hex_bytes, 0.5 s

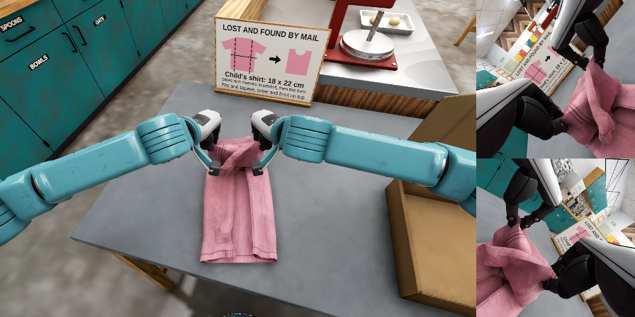R 57 442 397, 0 96 27, -38 -25 89, 0, tips 16 34 124, 22 47 125, 4 46 125. L -65 441 395, 0 96 27, -37 25 -90, 1, tips 15 -33 125, 20 -49 125, 5 -48 126. Base. Head 0 52. Camera 556, 0 79 61, 100 0 0

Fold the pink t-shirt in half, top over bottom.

8047FC8037F47FD800FFF800800800800800800800800800800800800800800800FFF800800800800800800800800800380800800800800
